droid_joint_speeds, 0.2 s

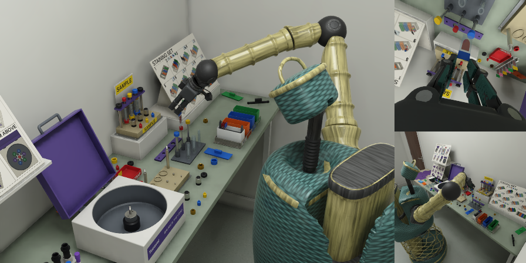R joints 145 33 57 117 -85 -54 55, 707 -21 1055, 60 17 -78, -42 90 -13, 25. Torso joints 432. Base. Camera -598 977 1922, 66 -55 -52, -65 -76 -2

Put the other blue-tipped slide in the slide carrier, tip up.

[0.14, 0.46, -0.17, 0.25, -0.07, -0.06, -0.24, 0.81, 0.001, 0.000, 0.000, 0.00]
